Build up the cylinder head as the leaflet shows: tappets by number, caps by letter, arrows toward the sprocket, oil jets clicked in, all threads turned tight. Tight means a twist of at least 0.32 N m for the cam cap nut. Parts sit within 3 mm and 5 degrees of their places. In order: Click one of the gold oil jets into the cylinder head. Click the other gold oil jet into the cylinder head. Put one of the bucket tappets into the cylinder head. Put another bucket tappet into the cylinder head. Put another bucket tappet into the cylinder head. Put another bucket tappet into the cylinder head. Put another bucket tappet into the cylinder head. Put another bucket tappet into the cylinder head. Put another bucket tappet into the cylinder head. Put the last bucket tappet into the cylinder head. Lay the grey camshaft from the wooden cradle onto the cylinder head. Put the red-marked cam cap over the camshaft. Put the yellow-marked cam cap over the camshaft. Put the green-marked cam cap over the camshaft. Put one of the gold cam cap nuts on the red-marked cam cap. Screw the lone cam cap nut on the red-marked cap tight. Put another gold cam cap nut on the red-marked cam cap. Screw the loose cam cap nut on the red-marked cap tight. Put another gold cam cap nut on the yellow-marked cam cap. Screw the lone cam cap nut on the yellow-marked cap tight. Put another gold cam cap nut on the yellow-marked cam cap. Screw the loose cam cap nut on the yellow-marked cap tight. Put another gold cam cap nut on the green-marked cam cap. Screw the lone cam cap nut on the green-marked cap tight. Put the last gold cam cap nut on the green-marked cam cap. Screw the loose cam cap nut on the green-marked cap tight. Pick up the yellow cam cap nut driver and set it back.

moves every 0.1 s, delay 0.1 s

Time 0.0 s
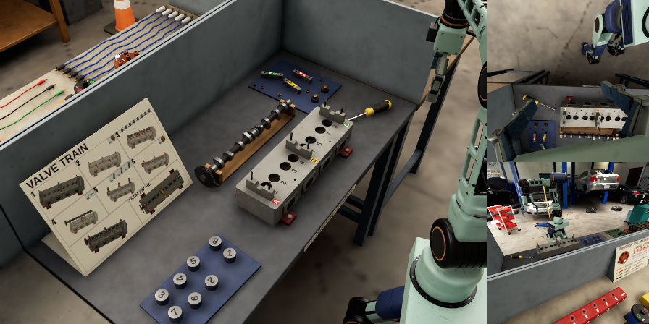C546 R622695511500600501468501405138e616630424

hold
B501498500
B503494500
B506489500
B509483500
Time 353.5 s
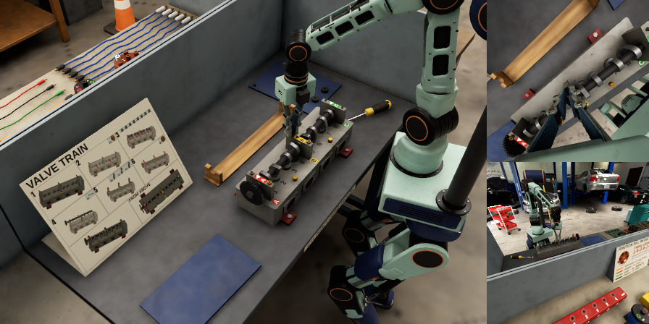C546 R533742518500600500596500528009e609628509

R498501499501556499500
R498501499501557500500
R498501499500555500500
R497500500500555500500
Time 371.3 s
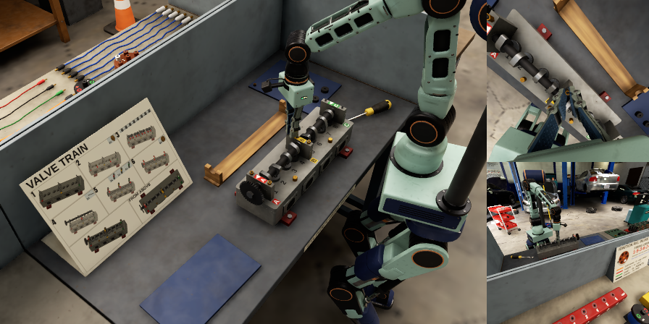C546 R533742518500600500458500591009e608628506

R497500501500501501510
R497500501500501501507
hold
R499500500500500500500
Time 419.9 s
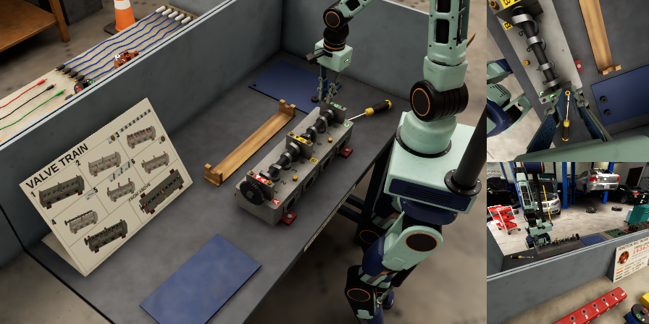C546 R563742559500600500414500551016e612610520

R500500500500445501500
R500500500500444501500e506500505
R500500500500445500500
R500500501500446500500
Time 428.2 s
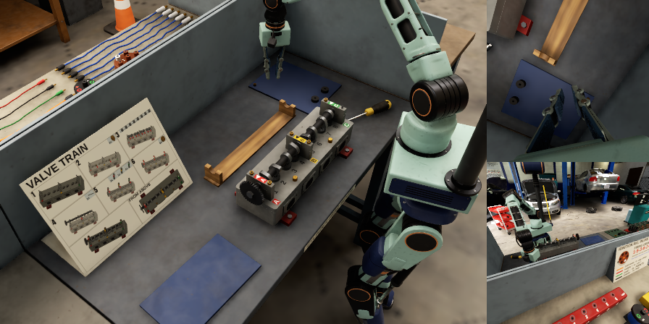C546 R519755610500600499403500476021e587653569

R475515531501467501500
R477516528501469501500
R482521521501476501500
R488525514501484501500
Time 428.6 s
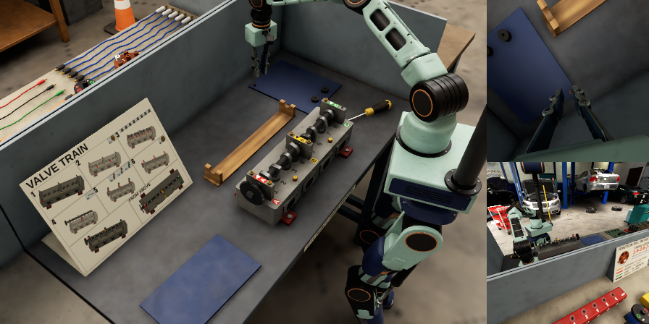C546 R509762622500600499425500434021e577673573

R494522507501492501500
R497514502
R500506500501500500500
hold
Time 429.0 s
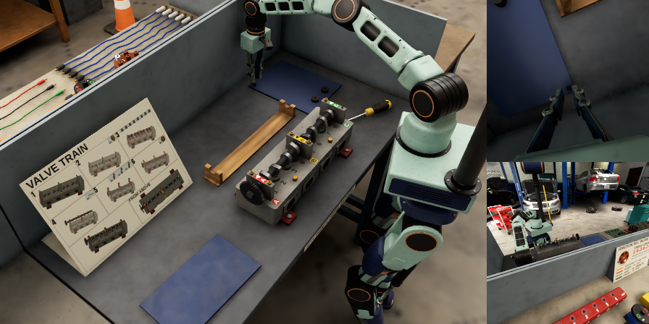C546 R507770625500600500432500426021e575679573

hold
hold
hold
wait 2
R500506500
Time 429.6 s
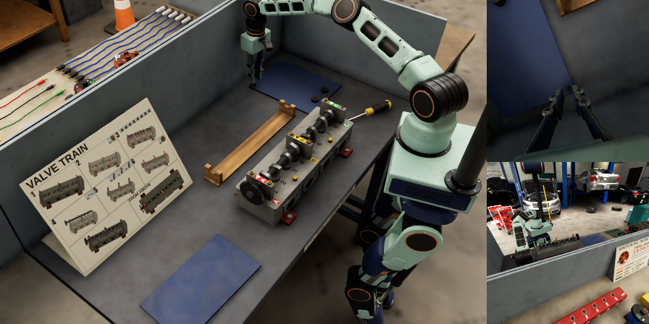C546 R507770624500600500432500426021e575679573

R500512499
R500514499
R500510500
R500505500
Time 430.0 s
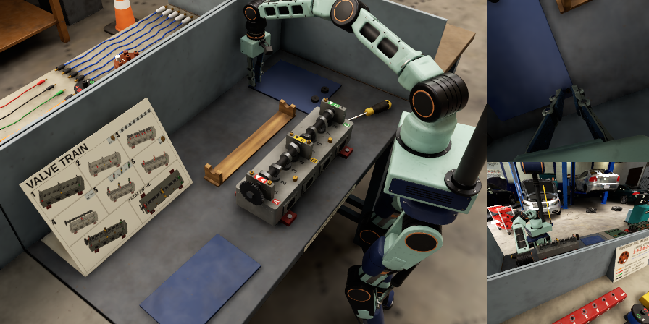C546 R507775624500600500432500426021e574682574

hold
hold
R500500500500500500479
hold
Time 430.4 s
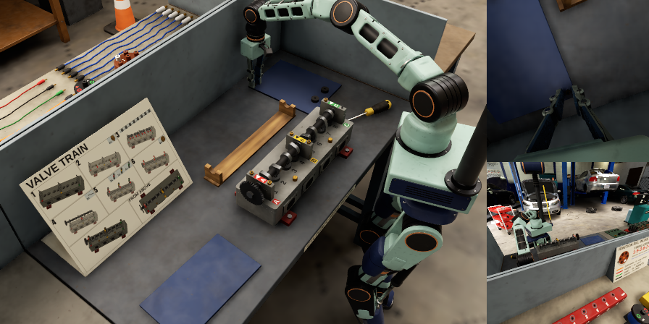C546 R507776624500600500432500426021e574682574

hold
hold
hold
hold
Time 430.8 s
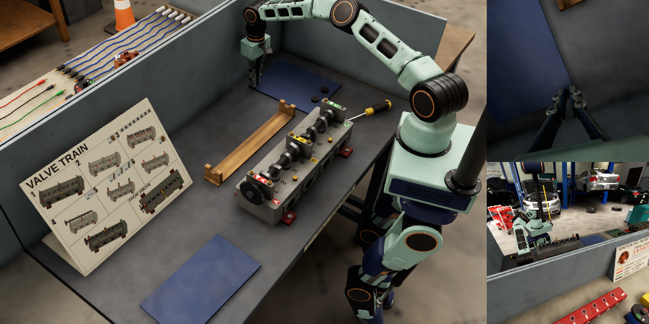C546 R507776624500600500432500426009e574682574

hold
hold
R500492500
R501483499
R506477496
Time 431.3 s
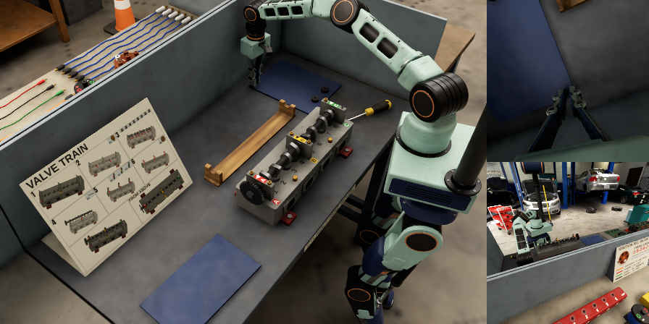C546 R507772624500600500432500426009e575679573

R510478493
R509483493
R506490495
R503496497
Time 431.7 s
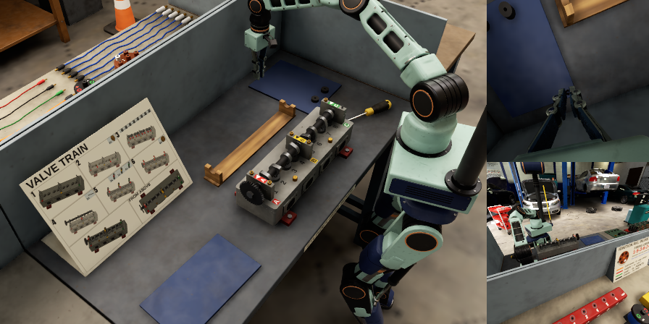C546 R510765621500600500432500426009e580670574

hold
hold
hold
R500500500 B498502500
Re503502502 B494508500
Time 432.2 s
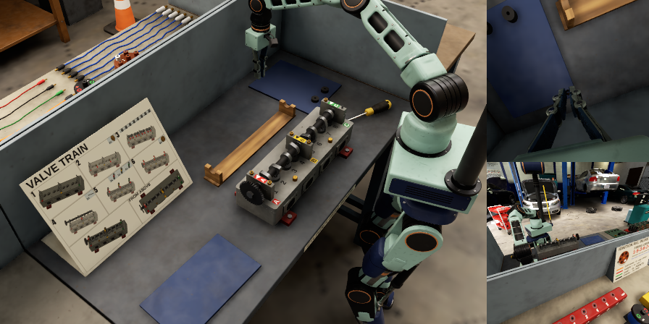C546 R511765621500600500432500426009e580669573

B487516500
B481524500
B478528500
B477530500
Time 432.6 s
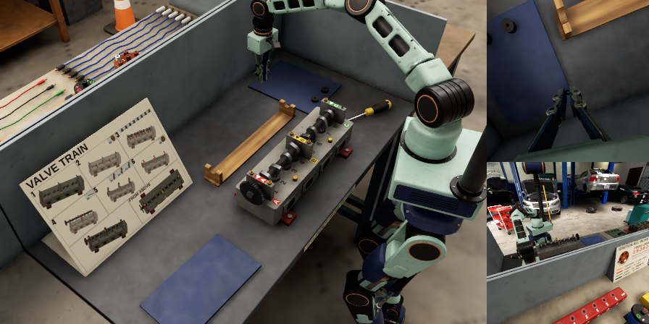C546 R514765612500600500432500426009e585670563

B478528500
B481524500
B485518500
B491510500
